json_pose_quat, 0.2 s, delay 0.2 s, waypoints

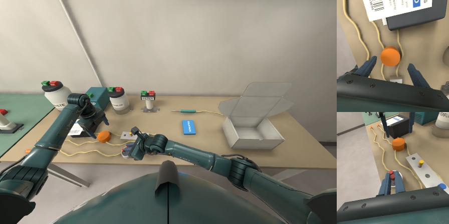R 381 200 70, 22 79 -57, 96 -27 1, 12. L 486 377 78, 0 -1 -100, 94 -35 0, 86. Base. Head 0 45. Camera 111 0 588, 71 0 -70, 0 -100 0
{"right": {"position": [0.381, 0.200, 0.070], "rotation": [0.278, -0.704, -0.538, -0.371], "gripper": 0.012}, "left": {"position": [0.486, 0.377, 0.078], "rotation": [0.003, 0.822, 0.569, -0.001], "gripper": 0.086}, "base": [0.000, 0.000, 0.000], "head": [-0.001, 0.782]}

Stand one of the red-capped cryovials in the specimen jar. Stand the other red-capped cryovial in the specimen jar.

{"right": {"position": [0.380, 0.199, 0.064], "rotation": [0.281, -0.702, -0.539, -0.370], "gripper": 0.000}, "left": {"rotation": [0.005, 0.824, 0.567, 0.001]}, "head": [-0.003, 0.781]}
